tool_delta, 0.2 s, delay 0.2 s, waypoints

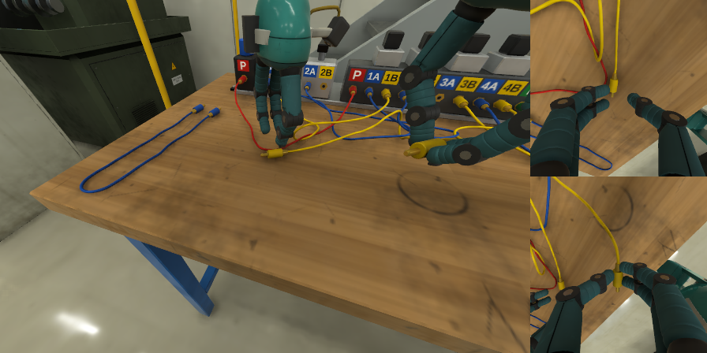R 153 90 144, 0 100 0, 38 0 -93, 6, tips 0 -14 145, 12 9 146, -12 10 146. L 18 144 258, 0 100 0, 30 0 -95, 24, tips 0 21 146, 12 -20 146, -12 -21 147. Base. Head 0 43. Camera 203, 0 68 73, 100 0 0

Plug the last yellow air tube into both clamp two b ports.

R500500501500500501494t500528484i500480490m500478489 L503502502500499501499t500499500i500501500m500499500 B500500500 E504496
